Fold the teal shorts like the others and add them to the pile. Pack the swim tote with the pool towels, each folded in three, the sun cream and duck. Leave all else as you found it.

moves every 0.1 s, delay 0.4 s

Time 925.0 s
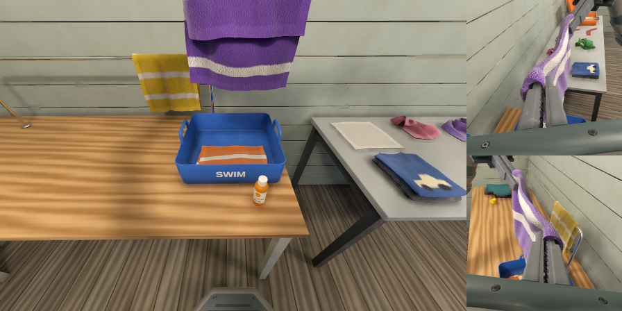C543 R534475366415538536539500592003e628519307 L482475366586538534536501407005e379514309 E500542

R495532491499498498500 L494532490
R495532492499498498500 L495532491499502502500
R496532493499498498500 L495533492
R496532494500497498500 L496533493
R497532494 L496532493499501502500
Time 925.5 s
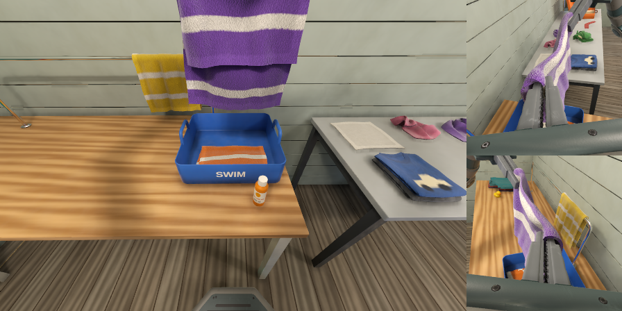C543 R532489362415540534536500593003e634527306 L479489362586540533536501407005e371522306 E500542

R497532495499498498500 L496532494e488517494
R497532495499498498500 L496532494499501502500e488516493
R498533496499498498500 L497533495e489515493
R498533496 L497532496500501502500e491515495
R498533497499498499500 L497532497
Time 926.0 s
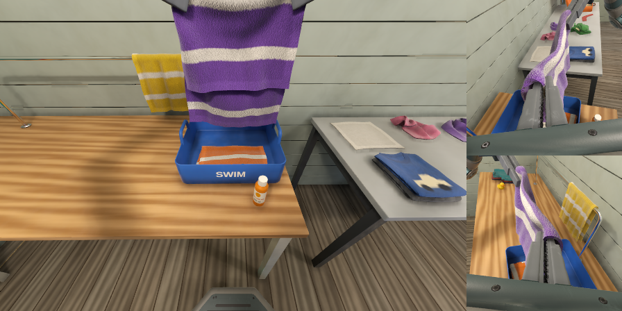C543 R530503360415542531534499594003e638535305 L477504359585542531534500406005e365531303 E500542

R498532497499498498500 L498532497499501502500
R498532497499497498500 L498533497499501502500
R498532497e506515496 L499533497
R499532497500498498500 L498532498500501502500
R500532498500498498500 L499532498
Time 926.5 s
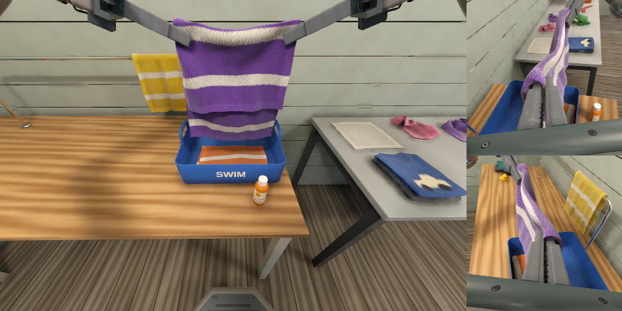C543 R529518359415544529532500595003e641543304 L476518358584544531534501406005e360538300 E500542

R501533499500498498500 L500533499499502502500
R500535500499497498500 L500534500499502502500
R500535502499497498500 L500535502499503502500e498515500
R500533503499497498500 L500534503499503502500
R500531505499498498500 L500531505499502502500
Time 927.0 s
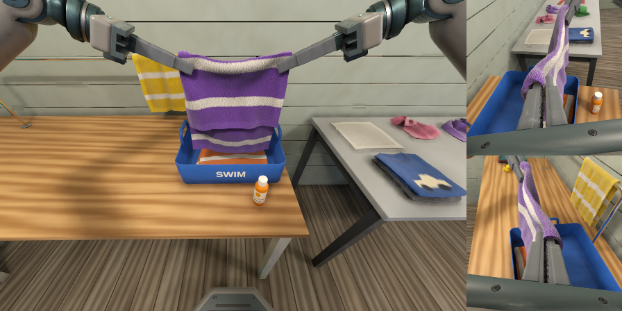C543 R529532359416547526529500596003e644549302 L476532358583547529533501406005e357545299 E500542

R500527508499498498500 L500527509499502502500
R500524513500498498500 L500524513500502503500
R500521520500498498500 L499521520
R499519525500498498500 L499519525500502502500
R499518528500498498500 L499517529
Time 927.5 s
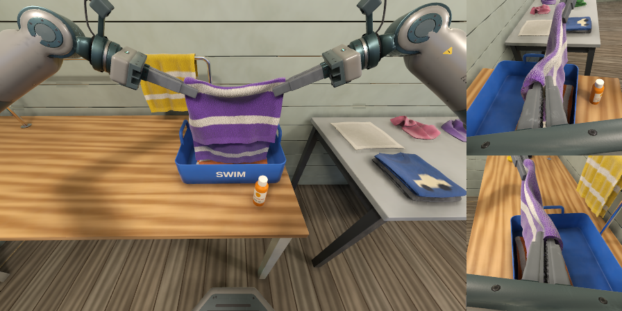C543 R529546360416550522526500597003e644556301 L476547359583549526530500405005e357551299 E500542

R499517530500498498500e490507511 L500517530500502502500e514507516
R500517529500499498500e486504515 L500518529500501502500
R500517528500499498500 L499518528500501502500
R499519526500500498500 L499518526500500502500
R499519526500500498500 L499518526500500502500
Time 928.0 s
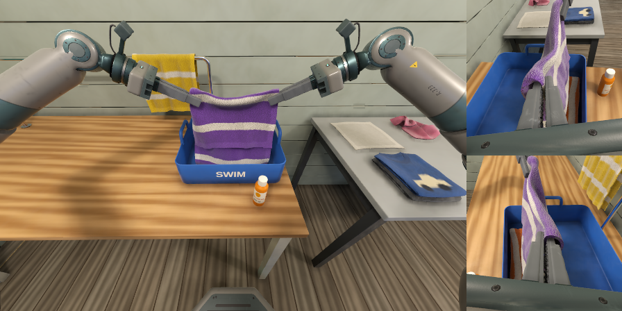C543 R529556370417552519523500597003e640560307 L475556369582552523527500404005e361555304 E500542

R499520525500500498500 L500520525
R500520525500500498500 L500520525500500502500e513505513
R500520525500500498500 L500520525499500502500e514504513
R500520524500500497500 L499519525499500502500e515506513
R500519523500500497500 L499519523499500503500e515506513
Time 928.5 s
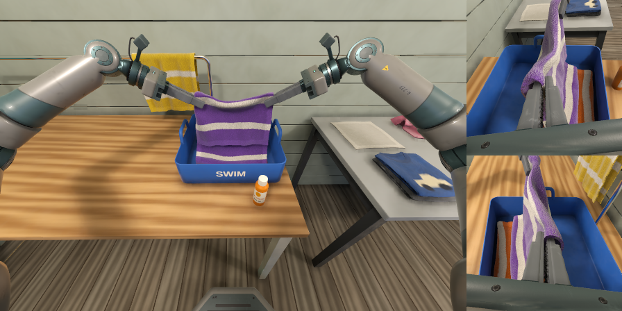C543 R528563382418554518522500598003e634562312 L475564382581554522526500403005e366558309 E500542

R499517520500500497500 L499518520500500503500
R500515516 L499515516500500503500
R500510512500500498500 L500509512
L500505506
R500502502500500499500
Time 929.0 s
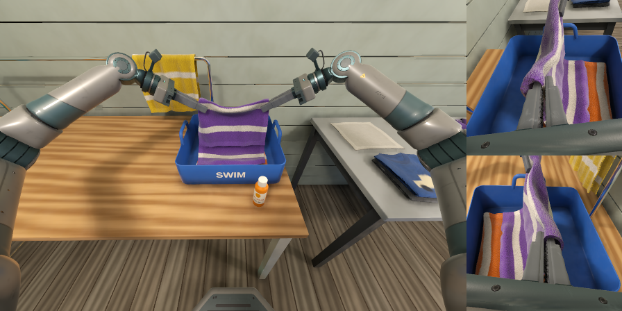C543 R528573393420557518522500598003e628565317 L475574392580557521526500403005e372561314 E500542

hold
hold
hold
hold
hold
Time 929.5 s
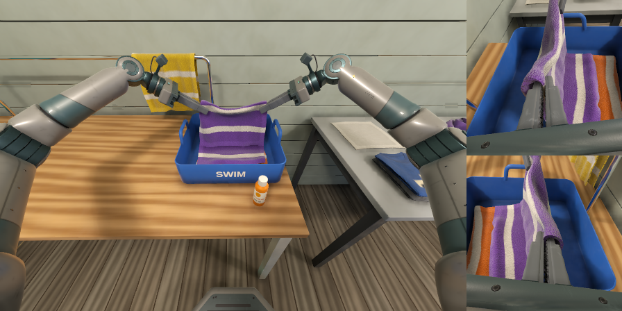C543 R528576398421559518522500598003e626565319 L475577397578559521526500403005e374561316 E500542

hold
R500499498
hold
hold
hold
